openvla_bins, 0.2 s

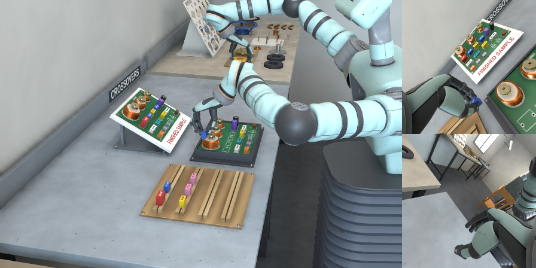R 150 -277 1937, -1 91 41, 100 2 -4, 39, tips 12 13 105, 18 65 105, 3 65 105. L 10 -9 1451, -2 92 40, 98 11 -19, 8, tips 12 -28 104, 20 -48 106, 5 -49 105. Base. Camera 1538, 1 -91 -41

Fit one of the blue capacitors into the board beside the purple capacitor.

128 128 128 128 128 128 125 128 128 128 128 128 128 128 128 128 150 114 162 128 128 128 0 128 128 128 128 128 128 128 128 128 128 128 128
